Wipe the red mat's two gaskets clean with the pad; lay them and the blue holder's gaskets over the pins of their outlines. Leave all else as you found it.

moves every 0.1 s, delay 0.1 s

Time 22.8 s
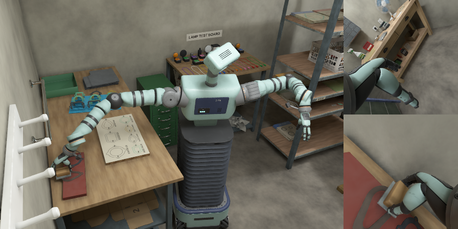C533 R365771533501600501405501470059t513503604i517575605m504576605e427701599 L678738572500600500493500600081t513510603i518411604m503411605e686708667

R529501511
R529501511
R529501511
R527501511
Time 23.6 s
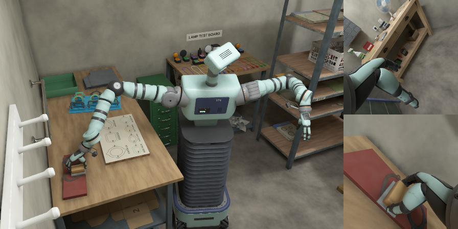C533 R380770538500600500404500471059t514503605i517575605m504576605e428690603 L678738572500600500493500600081t513510603i518411604m503411605e686707667

R463498484
R465501485
R479504491
R495505498
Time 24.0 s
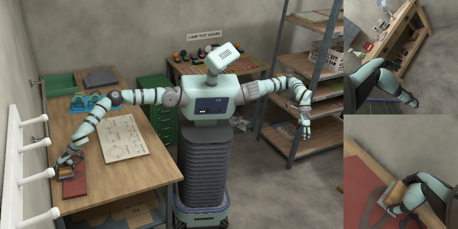C533 R366770531501600501404501471059t513503605i518575605m504576605e427704597 L678738572500600500493500600081t513510603i518411604m503411605e686708667

R511502505500499500500
R523501509 L501499502
R529501511
R530501511
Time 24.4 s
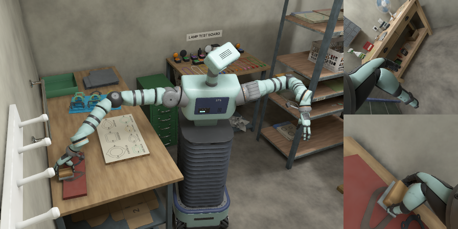C533 R371771533500600500405500470059t513504605i518575605m504576605e427697601 L678738572500600500493500600081t513510603i518411604m503411605e686708667

R530501511
R528501511
R518501508
hold
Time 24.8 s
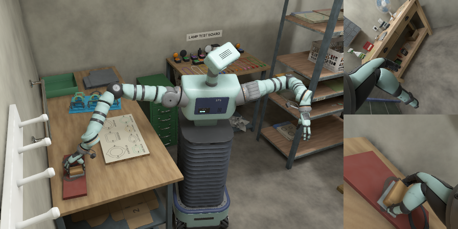C533 R383771536500600500405500470059t513504605i518575605m504576605e428689604 L678738572500600500493500600081t513510603i518411604m503411605e686707667

hold
hold
R497498499500501500500
R493494496
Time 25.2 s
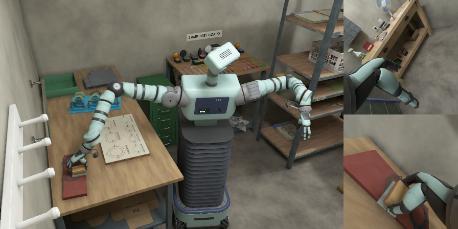C533 R383771537500600501405501470059t513503605i518575605m504576605e428689604 L678738572500600500493500600081t513510603i518411604m503411605e686708667

R484494491
R475496486499501500500
R470497482499501501500
R469499482
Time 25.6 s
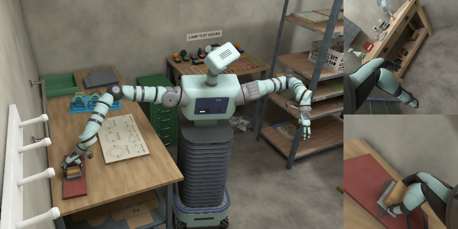C533 R375770532501600500404501472059t513503605i518575605m504576605e427699600 L678738572500600500493500600081t513510603i518411604m503411605e686708667

R481503490500501500500
R496505498
R511502504
R522501509
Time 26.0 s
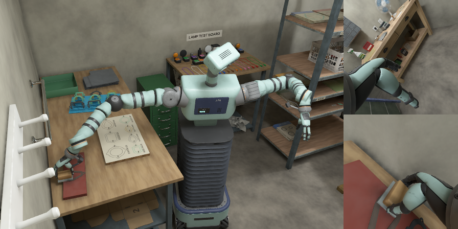C533 R369771528501600500404501473059t513504605i518575605m504576605e427704597 L678738572500600500493500600081t513510603i518411604m503411605e686708667

R528501510
R529501510
R529501510
R526500509
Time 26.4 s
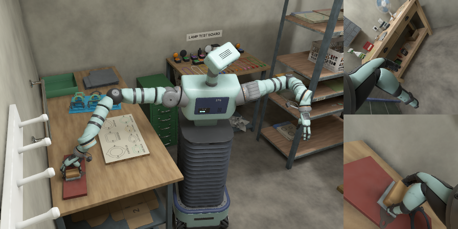C533 R380771531500600500404500473059t513504605i518575605m504576605e427694602 L678738572500600500493500600081t513510603i518411604m503411605e686707667

R514497505
R499495500500500500500
R482494493
R469495487
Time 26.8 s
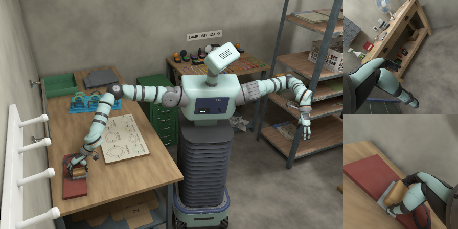C533 R384770532500600500404500472059t513503605i518575605m504576605e427694602 L678738572500600500493500600081t513510603i518411604m503411605e686708667

R464497485
R466500486
R480503491
R496505498
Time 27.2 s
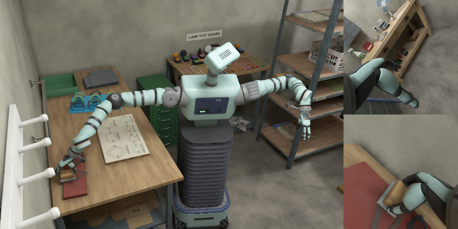C533 R369770526501600500404501473059t513503605i518575605m504576605e428707594 L678738572500600500493500600081t513510603i518411604m503411605e686708667

R511502505500500500500
R523500509
R528501510
R528501510
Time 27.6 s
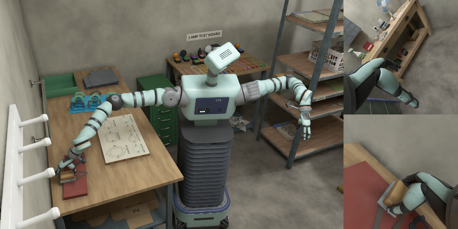C533 R375771528500600500404501473059t513504605i518575605m504576605e427701599 L678738572500600500493500600081t513510603i518411604m503411605e686708667

R529501509
R527501509
R517501507
hold
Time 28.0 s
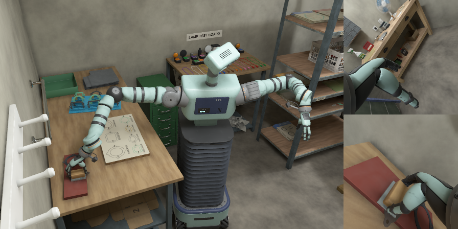C533 R386771531500600500404500472059t513504605i518575605m504576605e427694602 L678738572500600500493500600081t513510603i518411604m503411605e686707667

hold
R500501501500500500500
hold
hold
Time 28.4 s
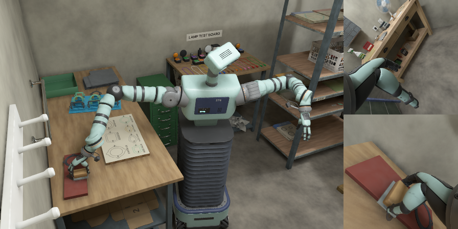C533 R387771531500600500404500472059t513503605i518575605m504576605e427693602 L678738572500600500493500600081t513510603i518411604m503411605e686708667

R500496501
R500491499
R499488488
R498488477
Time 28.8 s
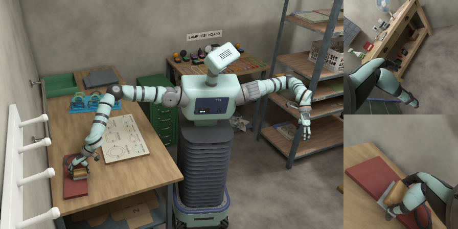C533 R387769530500600500404500472059t513503605i518575605m504576605e427694601 L678738572500600500493500600081t513510603i518411604m503411605e686708667

R498493467
R498499462
R498504466
R499507475
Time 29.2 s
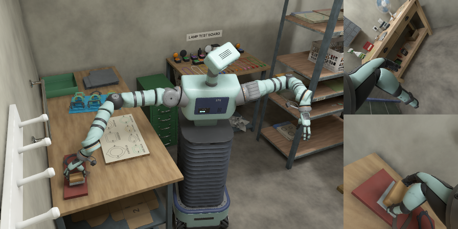C533 R385768515501600501404501473059t513503605i518575605m504576605e429708590 L678738572500600500493500600081t513510603i518411604m503411605e686708667

R500508485
R501507494
R501504499
R500500500499500501500
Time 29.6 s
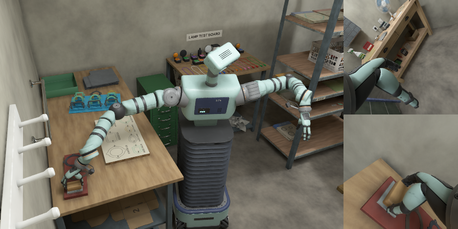C533 R385771509501600500404501473059t513503605i518575605m504576605e431712585 L678738572500600500493500600081t513510603i518411604m503411605e686708667

hold
hold
R500500501t501534495i499478498m500487499
Rt500512500i500492500m500496500
Rt500499500i500501500m500501500
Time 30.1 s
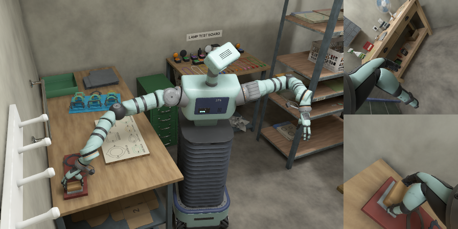C533 R385771509500600500404500472060t513503605i518576605m504576605e431712585 L678738572500600500493500600081t513510603i518411604m503411605e686708667

Rt500499500i500501500m500501500
Rt500499500i500502500m500502500
Rt500499500i500502500m500502500
Rt500495499i500506500m500505500
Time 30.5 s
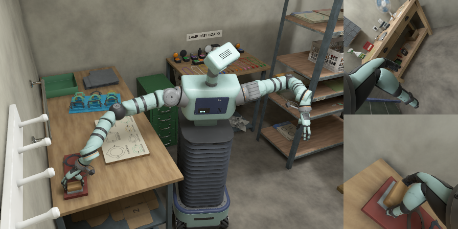C533 R385772509500600500404500472065t513500604i518578605m504578605e431712585 L678738572500600500493500600081t513510603i518411604m503411605e686708667

Rt501489499i500510499m500510500
Rt500491499i500510499m500510500
Rt500495500i500505499m500506500
Rt500500501i499500500m500501499
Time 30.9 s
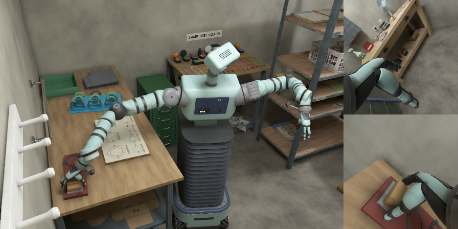C533 R385772509500600500404500472080t513490603i518589604m504588605e431712585 L678738572500600500493500600081t513510603i518411604m503411605e686708667

Ri499498501m500498500
R500497501
R500492501
R500486501
R500477501
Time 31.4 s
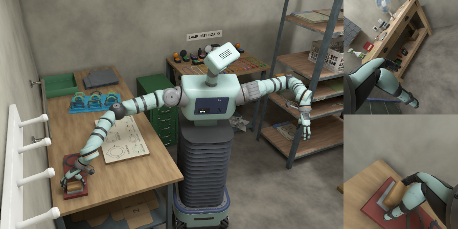C533 R385770509500600500404500472080t513492604i517587605m504586605e431711586 L678738572500600500493500600081t513510603i518411604m503411605e686708667

R501471501
R501479501
hold
R500498501
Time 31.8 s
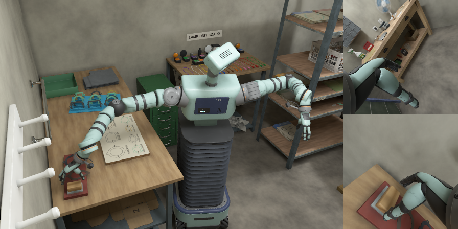C533 R385761509500600500404500472080t513492604i517587605m504586605e431707586 L678738572500600500493500600081t513510603i518411604m503411605e686708667

hold
hold
Rm500495500
Ri498501499m500476495
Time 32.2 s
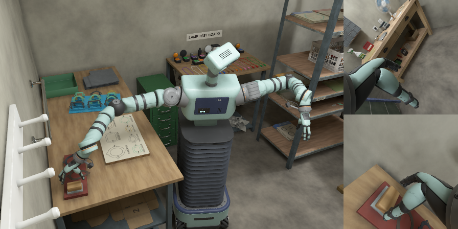C533 R385761509500600500404500472080t513492604i517587605m504586605e431707586 L678738572500600500493500600081t513510603i518411604m503411605e686708667

Rt499498500i496502499m501456477
Rt500498500m501458463
Ri497502499m503475466
Rm502492480
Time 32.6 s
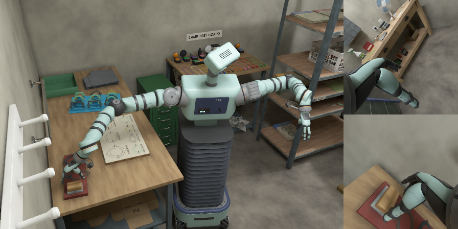C533 R385761509500600500404500472062t513490603i514589604m505541578e431707586 L678738572500600500493500600081t513510603i518411604m503411605e686708667

Rm500498493
Rm500499495
R500498503t500502501i500497501
R499499508500502500500t500507501i500492499
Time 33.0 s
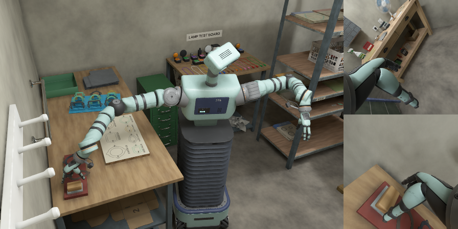C533 R385761509500600500404500472059t513490603i513587604m505537564e431707586 L678738572500600500493500600081t513510603i518411604m503411605e686708667

R498500515500504500500t500510498i500488493
R498501521500505500500t500512494i500489489
R497501526500507500500i500490487
R496501527500508500500i500491492
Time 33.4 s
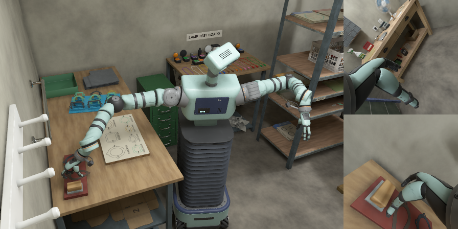C533 R384762516500600500402500479039t513503602i513573597m505537563e429704591 L678738572500600500493500600081t513510603i518411604m503411605e686708667

R496501527500508500500t497498492i501490496
R497501527500508500500i501490499
R497501527501508499500t499499488i501495500
R496502527501508499500t499506492i500496500
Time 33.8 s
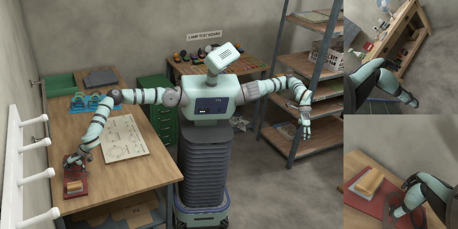C533 R383764529500600500400500492029t513506596i514560591m505537563e428696599 L678738572500600500493500600081t513510603i518411604m503411605e686708667

R496502527500508500500t500511495i500498500
R497501527500508500500t500510497
R497501527500507500500
R496501527500507500500
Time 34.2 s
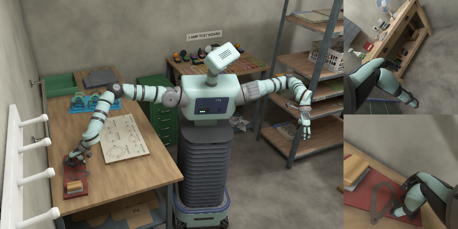C533 R381765541500600500400500504017t513517591i514558591m505537563e428688603 L678738572500600500493500600081t513510603i518411604m503411605e686708667

R496502527501508500500
R496503527501508499500t501503500
R496504526500508499500t500499500i500499500
R497507524500508500500t501502499i501496499m500500499
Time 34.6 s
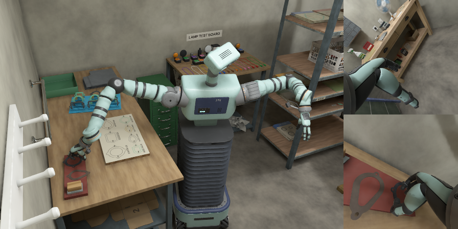C533 R380767552500600500401500516015t514519591i514558591m505537563e430682605 L678738572500600500493500600081t513510603i518411604m503411605e686708667

R498509522500507500500t500501500i500499500m500500499
R498511517500504500500t500504499i500497499
R498512511t500501500i499502500m500500501
R499510506m500500501
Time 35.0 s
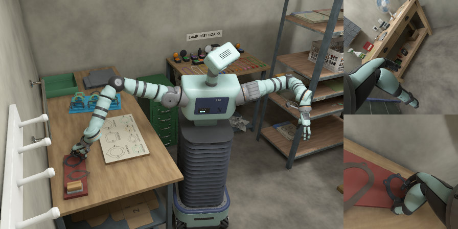C533 R379773559500600500403500523012t514522590i514556591m505536562e430682606 L678738572500600500493500600081t513510603i518411604m503411605e686708667

R500507503
R501503501
hold
hold
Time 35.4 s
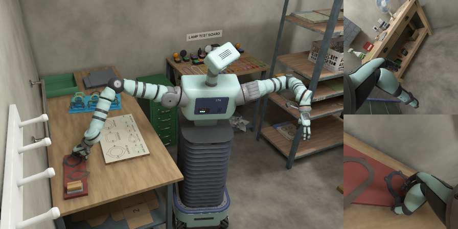C533 R379775560500600500403500523013t514521590i514558591m505536563e429684605 L678738572500600500493500600081t513510603i518411604m503411605e686708667

hold
R500503501500501500500
R501507500
R501507500
R500506501
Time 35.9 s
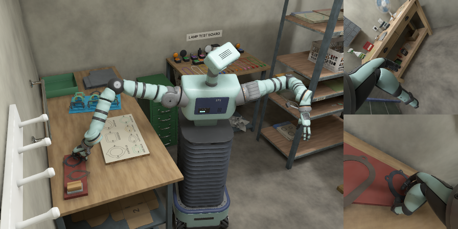C533 R379777559500600500403500524013t514521590i514558591m505536563e429686605 L678738572500600500493500600081t513510603i518411604m503411605e686708667

hold
Ri500500501
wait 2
Rt501505500i501496500
hold
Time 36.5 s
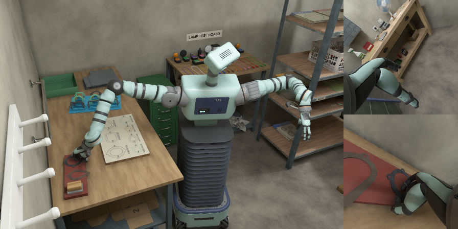C533 R379778560500600500403500524013t514521590i514557591m505536563e429687605 L678738572500600500493500600081t513510603i518411604m503411605e686708667

Ri500495500
Ri500496500
Ri500496501
Rt500501500i501496501
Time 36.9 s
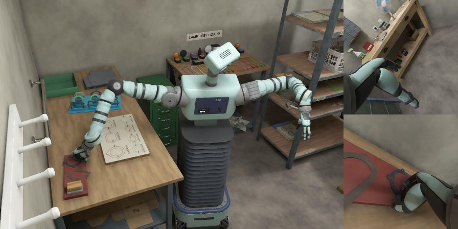C533 R379778560500600500403500524006t515526590i515553591m505536563e428687605 L678738572500600500493500600081t513510603i518411604m503411605e686708667

Rt500502500i501496500
Rt500503500i501495500
R501500500i500495500
Rt500503500i500495500
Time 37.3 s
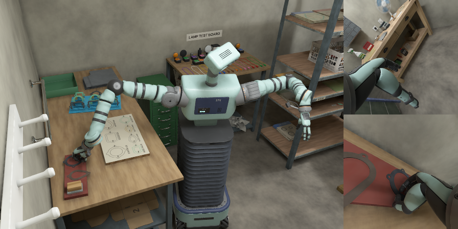C533 R379778560500600500403500524002t515528591i516549592m505536563e429687605 L678738572500600500493500600081t513510603i518411604m503411605e686707667

Rt500500499i500499499
Rt500503498i500497498m500500498
R500498501m500500497
R500494501t501504498i501496498
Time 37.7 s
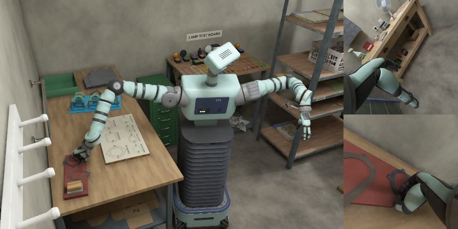C533 R379778559500600500403500524002t515527590i515549591m505537561e429686605 L678738572500600500493500600081t513510603i518411604m503411605e686708667

R500491501m500500497
R500489501t500504498m500500497
R500486501
R500482501
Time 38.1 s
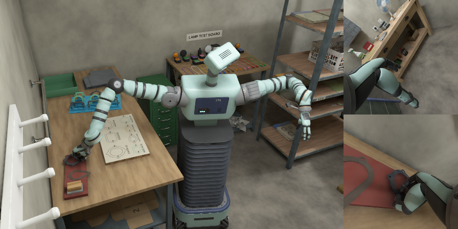C533 R379775560500600500403500524002t515527590i516549591m505537558e429684605 L678738572500600500493500600081t513510603i518411604m503411605e686708667

R500484501m500500497
hold
hold
hold
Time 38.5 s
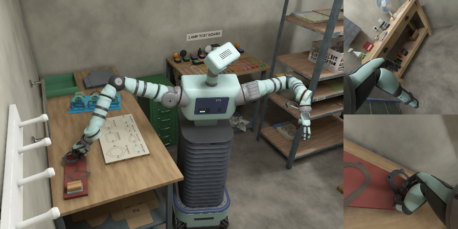C533 R379770560500600500403500524002t515527590i516549591m505537555e431681606 L678738572500600500493500600081t513510603i518411604m503411605e686708667

hold
R503497509500509500500
R505497517500519500500
R507497522501526500500
R509496525501530500500
